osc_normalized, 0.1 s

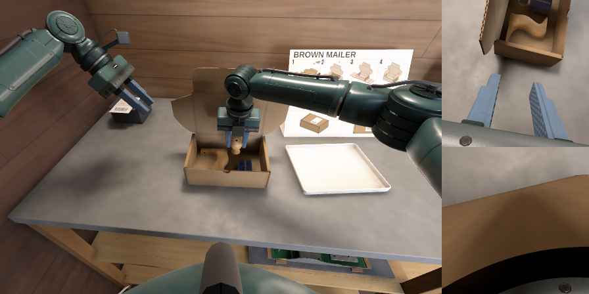R 556 -47 77, 13 -1 -99, -6 -100 0, 36. L 563 199 206, -2 -60 -80, -100 4 0, 34. Base. Head 0 43. Camera 112 0 475, 73 0 -68, 0 -100 0

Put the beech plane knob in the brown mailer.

[0.000, -0.001, -0.059, -0.001, 0.001, 0.007, 0.53, 0.000, 0.000, 0.000, 0.000, 0.000, 0.000, 0.38, 0.000, 0.000, 0.000, 0.000, 0.000]
